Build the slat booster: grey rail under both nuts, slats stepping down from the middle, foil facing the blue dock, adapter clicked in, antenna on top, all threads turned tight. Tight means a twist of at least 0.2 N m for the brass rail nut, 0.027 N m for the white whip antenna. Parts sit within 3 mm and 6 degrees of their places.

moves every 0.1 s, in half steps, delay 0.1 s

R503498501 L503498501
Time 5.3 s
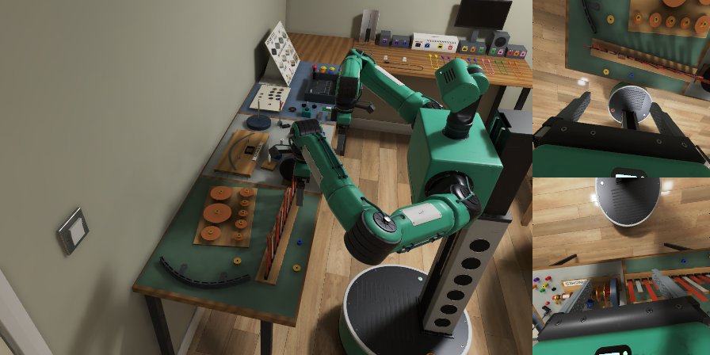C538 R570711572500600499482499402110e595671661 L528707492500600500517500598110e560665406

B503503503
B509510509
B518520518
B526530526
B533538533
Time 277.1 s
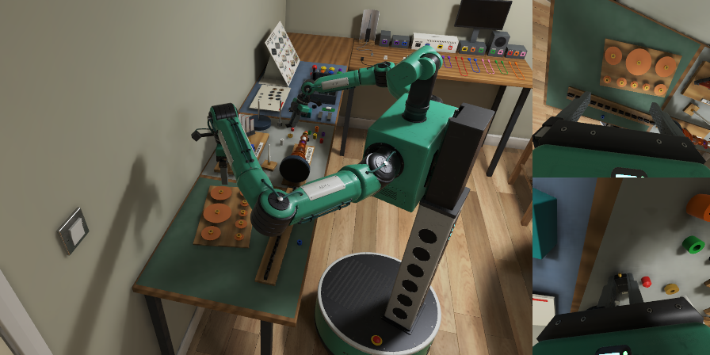C538 R539779716464592487535501406021e647701702 L468712523500600500505500600110e506681442

R543498514500500500513
R524498508
R509498503
hold
hold
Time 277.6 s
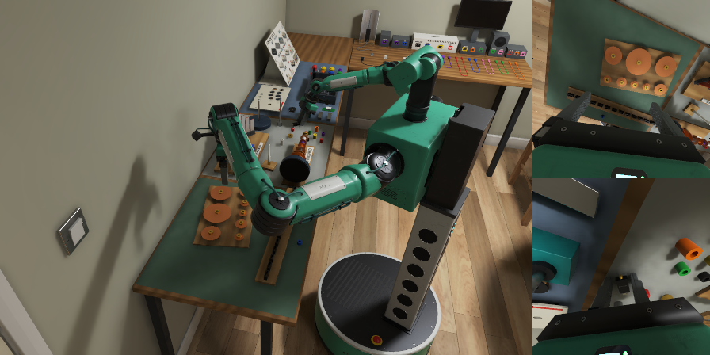C538 R545779719464592487535501406034e652701702 L467712523500600500505500600110e506681442

R498498497501500494500
R494498494506500487500
R488496493509500477500
R484496494512500471500
R483498492514500467500
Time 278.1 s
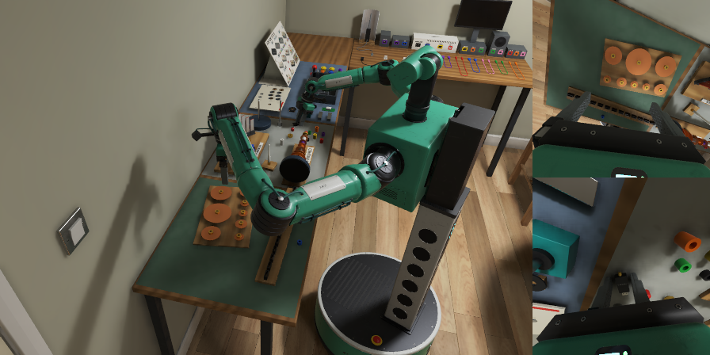C538 R542778717482598494535500406034e642698701 L467712523500600500505500600110e506681442

R484500494512500468500
R489500495509500474500
R493500497508500483500
hold
R502498499
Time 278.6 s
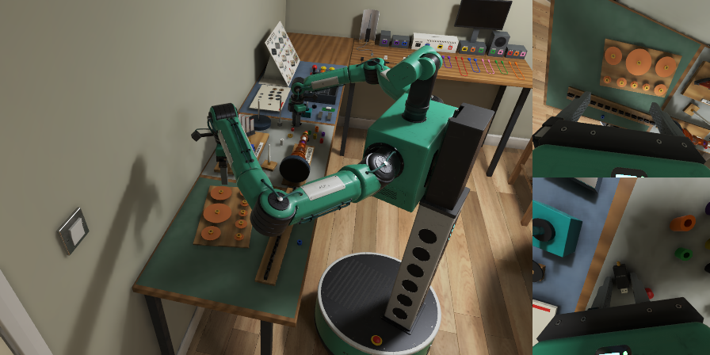C538 R539779716499600500535501406034e628696698 L467712523500600500505500600110e506681442

hold
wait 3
R503500501
hold
hold
R503498501
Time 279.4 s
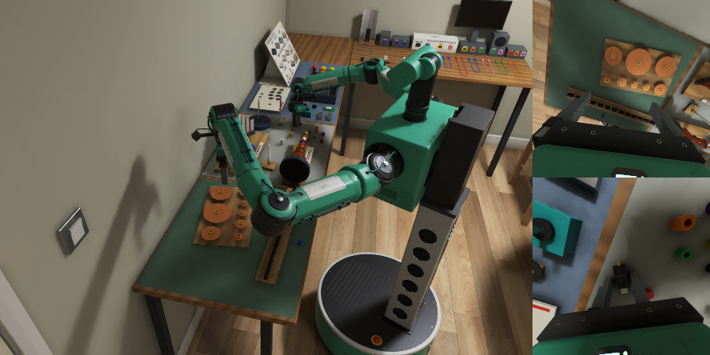C538 R540779716499600500535501406034e628696698 L467712523500600500505500600110e506681442

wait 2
R495502496
R488506493500498500466
R491506494
hold
R499502498
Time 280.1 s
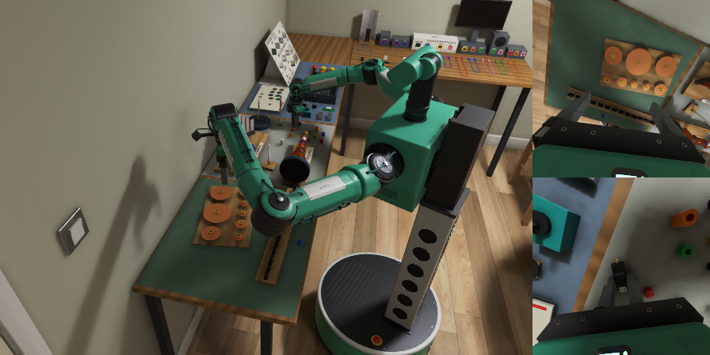C538 R538780716499600500536500407021e626696697 L468712523500600500505500600110e506681442

R503498501
R515480504e509486503
R530456509500498500500e532472508
R540430499498482504500e548468514
R539418483496462508500e562466514 L506496501500502500460
R522414461494438513500 L518498519502516496460
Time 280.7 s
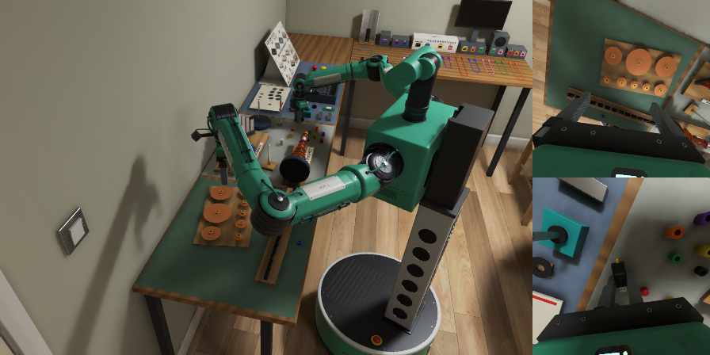C538 R545767715496600499549501413021e637689700 L468712523500600500505500600104e506681442

R506422441495418518500 L532504541507534493460
R498426429496410522500 L548506569514554488460
R497428427498410526500 L563506588516570484500
R500434428502412525500 L570506598522578486500e469488552
R501442425504412528500 L570506598527578487500e473488549
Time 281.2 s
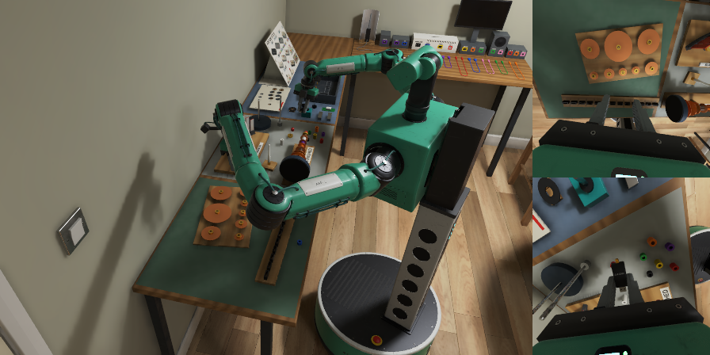C538 R545747697481597488595516474021e649685701 L481714542513599509554485583043e500679451

R501450418508412531500 L574506600531578489500
R500458413511414534500e523502502 L576506603532578491500
R498470407513414534500 L575508606536576493500
R500478402516416535500 L574506604540576495500
R501488396518418538500 L571506599544574497500e472516569
